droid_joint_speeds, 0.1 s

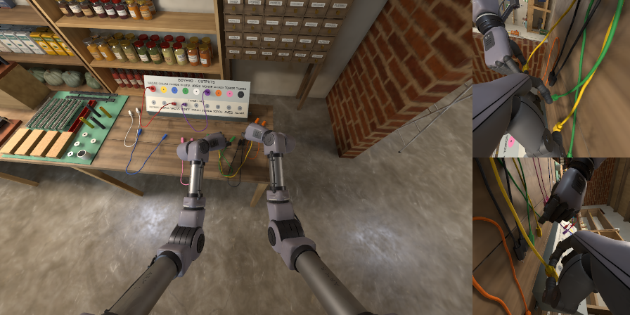R joints 29 -11 79 31 -60 -100, 695 -76 893, 74 1 -67, 10 99 13, 3, tips 15 33 108, 22 57 109, 5 45 62, -12 43 56, -28 41 51. L joints 26 -11 80 28 -62 -100, 667 87 853, 70 3 -72, -11 99 -7, 30, tips 15 -15 111, 24 -77 111, 5 -44 74, -11 -40 66, -27 -38 59. Torso joints 444. Base. Head 0 63. Camera 223 0 1538, 46 0 -89, 0 -100 0

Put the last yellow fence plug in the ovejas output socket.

[-0.01, 0.00, 0.01, 0.00, -0.01, 0.00, 1.00, 0.000, 0.000, 0.000, 0.000, 0.000, 0.000, 0.000, 0.000, 0.000, 0.000, 0.000, 0.000, 0.000, 0.000, 0.000, 0.09, 0.08, -0.12, 0.25, 0.06, -0.13, 0.82, -0.003, -0.034, 0.006, -0.002, 0.038, 0.007, 0.000, 0.000, 0.000, 0.000, 0.000, 0.000, 0.000, 0.000, 0.000, 0.000, 0.000, 0.000, 0.00, 0.00, 0.00]
